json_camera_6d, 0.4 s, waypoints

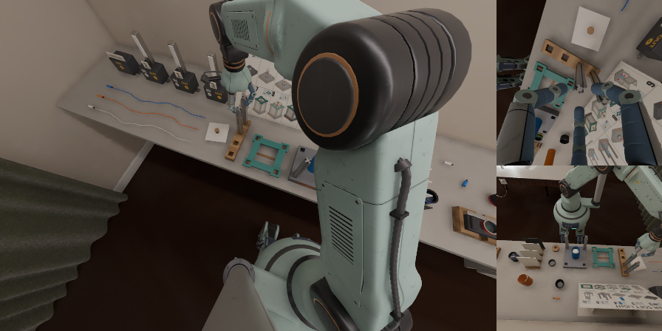R -36 -224 597, 1 36 93, 37 -87 33, 42, tips 0 -29 146, 25 15 146, -25 15 146. Base. Camera 702, 0 -36 -93
{"arm": {"position": [-0.036, -0.224, 0.597], "rotation": [-0.931, -0.339, 0.137, 0.365, -0.870, 0.330], "gripper": 0.042, "thumb": [0.000, -0.029, 0.146], "index": [0.025, 0.015, 0.146], "middle": [-0.025, 0.015, 0.146]}, "base": [0.000, 0.000, 0.000]}

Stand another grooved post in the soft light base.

{"arm": {"position": [-0.037, -0.194, 0.676], "rotation": [-0.931, -0.342, 0.129, 0.365, -0.872, 0.327], "gripper": 0.034, "thumb": [0.000, -0.025, 0.146], "index": [0.022, 0.012, 0.146], "middle": [-0.022, 0.012, 0.146]}, "base": [0.000, 0.000, 0.000]}
